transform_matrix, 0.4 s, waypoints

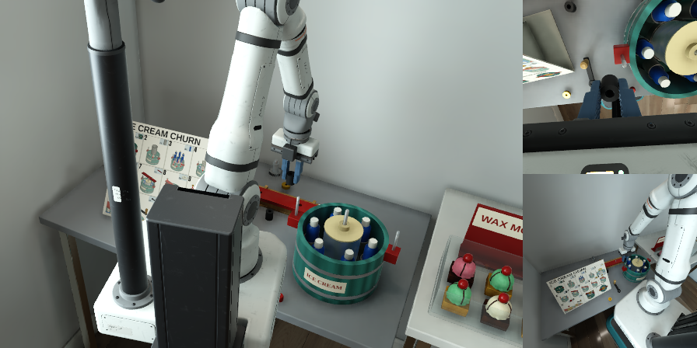R 378 -100 1019, 0 1 -100, -28 -96 -1, 22. Base. Camera -750 -182 1852, 80 11 -59, 18 -98 6
matrix: 0.959 -0.282 0.001 0.378 -0.282 -0.959 0.013 -0.100 -0.002 -0.013 -1.000 1.019; gripper: 0.022
base: 0.000 0.000 0.000

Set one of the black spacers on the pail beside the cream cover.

matrix: 0.957 -0.289 0.002 0.385 -0.289 -0.957 0.002 -0.128 0.002 -0.002 -1.000 1.002; gripper: 0.016
